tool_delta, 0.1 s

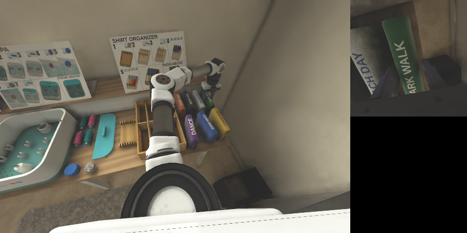R 219 540 591, 0 100 0, 97 0 23, 50. Base. Camera 642, 0 78 62, 100 0 0

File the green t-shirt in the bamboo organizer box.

R500500505500500500500 B500500500
